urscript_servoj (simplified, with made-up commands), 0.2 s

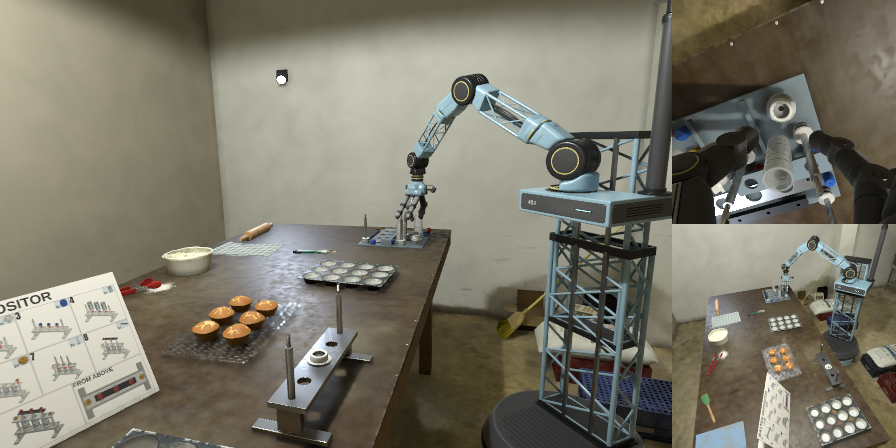R joints 72 52 -11 84 14 45 -114, 216 -755 158, 2 0 -100, 90 43 2, 54, tips 0 -39 176, 30 124 157, 0 38 178, -30 122 159. Torso joints 718. Base. Camera 1367 1113 566, -35 -92 -20, -93 36 -3
servoj([1.2498, 0.9098, -0.1944, 1.4703, 0.2486, 0.7834, -1.9926])
rq_move(165)
set_thumb([0.000, -0.039, 0.176])
set_index([0.030, 0.124, 0.157])
set_middle([0.000, 0.038, 0.178])
set_ring([-0.030, 0.122, 0.159])
set_torso([0.718])
set_base([0.000, 0.000, 0.0000])

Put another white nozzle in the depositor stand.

servoj([1.2664, 0.9514, -0.1672, 1.4559, 0.2166, 0.7466, -2.0731])
set_ring([-0.030, 0.126, 0.156])
set_base([0.000, 0.000, -0.0002])
